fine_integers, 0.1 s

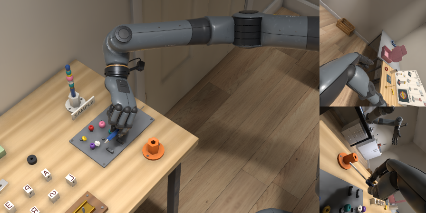R 626 33 76, 17 56 -81, -70 65 30, 0, tips 15 36 123, 24 56 124, 6 44 65, -13 42 57. L 246 505 342, 95 -18 -26, -7 -92 39, 96, tips 17 13 122, 29 -106 123, 6 -107 125, -18 -107 121. Base. Camera 293 724 1099, 19 -60 -77, -96 -30 0
62580,3341,7585,-9606,25025,6761,0,1510,3604,12275,2435,5645,12420,560,4367,6485,-1346,4198,5749,24569,50468,34243,22325,2516,16348,9600,1683,1261,12196,2906,-10595,12350,560,-10687,12460,-1799,-10704,12098,0,0,0

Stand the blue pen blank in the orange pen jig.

62032,3298,8912,-8342,26671,6684,20,2063,5220,11756,2347,3990,11695,560,4364,6409,-1331,4197,5742,24562,50461,34253,22332,2514,16353,9600,1683,1261,12197,2906,-10594,12350,560,-10686,12460,-1799,-10705,12098,2,0,0
